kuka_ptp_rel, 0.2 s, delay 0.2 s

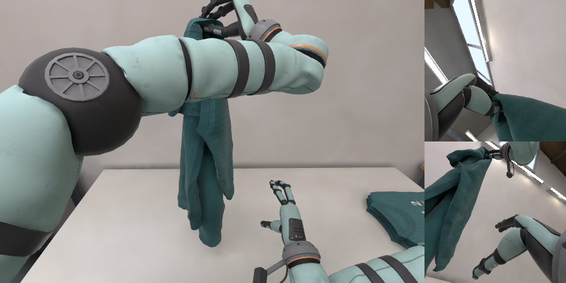R joints 65 58 -94 137 3 -122 167, 447 -139 1151, 87 24 -43, 48 -26 84, 81, tips 13 -10 103, 18 89 104, 3 90 105. L joints 129 9 -100 51 73 -140 123, 558 5 1529, 53 83 -15, -27 0 -96, 1, tips 11 -28 105, 18 -41 105, 3 -42 107. Torso joints 363. Base. Head 0 28. Camera 99 -2 1520, 87 0 -49, 0 -100 0

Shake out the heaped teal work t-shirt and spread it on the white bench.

R: PTP_REL {A1 -1.84, A2 -2.16, A3 4.52, A4 0.12, A5 1.79, A6 -1.44, A7 -1.03}
R: GRIP(80.0)
R: SET_thumb({thumb_x 0.1, thumb_y 3.9, thumb_z 1.0})
R: SET_index({index_x 0.0, index_y -3.9, index_z 1.0})
R: SET_middle({middle_x 0.1, middle_y -4.4, middle_z 0.0})
L: PTP_REL {A1 0.01, A2 0.07, A3 0.01, A4 0.07, A5 0.01, A6 -0.01, A7 0.01}
L: GRIP(0.0)
